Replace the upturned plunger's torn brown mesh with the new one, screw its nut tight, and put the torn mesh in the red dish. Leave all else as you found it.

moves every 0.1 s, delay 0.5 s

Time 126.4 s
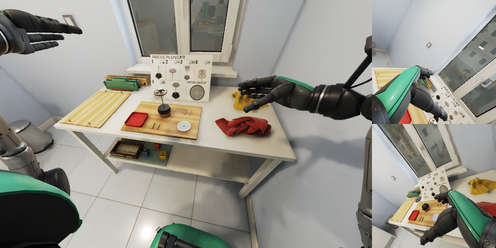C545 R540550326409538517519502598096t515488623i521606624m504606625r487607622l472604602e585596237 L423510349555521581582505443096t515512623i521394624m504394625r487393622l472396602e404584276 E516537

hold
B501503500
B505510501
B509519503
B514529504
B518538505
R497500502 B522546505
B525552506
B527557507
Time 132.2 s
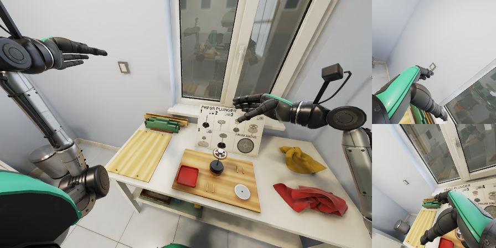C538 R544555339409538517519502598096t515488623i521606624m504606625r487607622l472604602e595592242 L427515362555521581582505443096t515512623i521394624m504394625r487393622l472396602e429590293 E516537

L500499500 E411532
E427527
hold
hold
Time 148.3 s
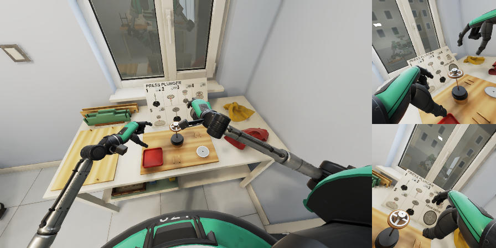C548 R507602357480588543489455588069t515504624i524586626m506590625r490540566l479539560e595585275 L457617340550580531489542410058t515504625i515405626m506456574r490460566l479461559e414600221 E491547

R484507504488514499500t500507499i499495499m500494499r500500499l500500499e461498515 L524528523487502493500i500492499m500500501l500500501
R485507504488515499500t500501500i500499500m500499500r500501500e462495514 L529528524487502495500
R485507504489514499500t500506499i500496499m500497499 L530526522487502496500
R485507503490513499500t500499500i500502500m500501500 L524519516490502498500
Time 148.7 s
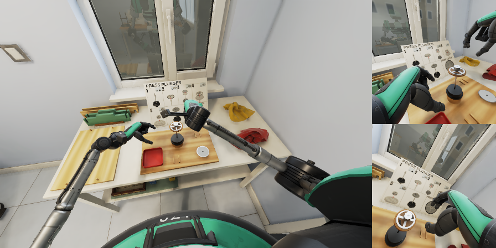C548 R501605358489595531507470595043t515518624i524576626m506576625r490540566l479539560e578590282 L458626347566574516493528404043t515494626i516415627m506457573r490460565l479461558e416600233 E491547

R486506503490512499500 L516513510494501499500e506491522
R490504502492510499500 L507506505
R493502501495506499500
R497501500498503499500
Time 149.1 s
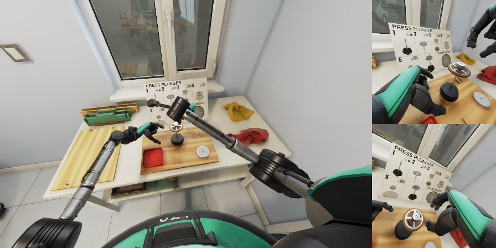C548 R494608359496599515527486595035t515522624i523572625m506572625r490540566l479539559e562590288 L467638356575567501492510401057t515502624i515405625m506456574r490460566l479461559e424599249 E491547

L500500499
hold
R500500500
hold
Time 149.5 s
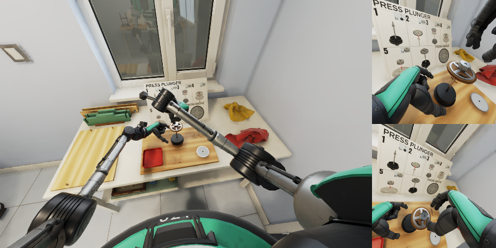C548 R489611359499600502543499590037t515521624i523573625m506573625r490541566l478539559e548587291 L475644361577564492490500401058t515503624i515404625m506456574r490460566l479461560e428596259 E491547

hold
hold
hold
R500502500500503500500i500499500 L504503500t500497501i500503501
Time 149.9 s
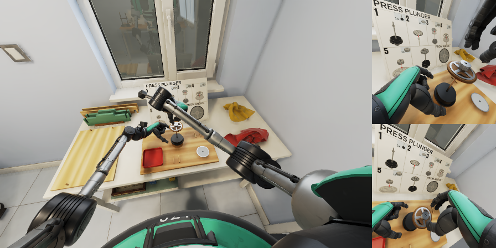C548 R488612360500600500546500589037t515521624i523573625m506573625r490541566l478539559e546586292 L475644361576564492490500401058t515503624i515404625m506456574r490460566l479461560e428596259 E491547

R499506500500506500500 L509506500t500490501i500510501m500500498r500500499l500500499
R498511501500511500500 L515511499t500497500i500504500m500500499r500499500l501500500
R498515501500514500500 L519514498t500489501i500510501m500500498r500500498l501500498
R498516501500514500500e489496501 L519514497500501500500t500504499i500495499m500500501r500500501l500500501
R499516501500512500500e494494505 L515512498l500500501
R500511501500508500500e497495504 L510508499r500500501l500500501
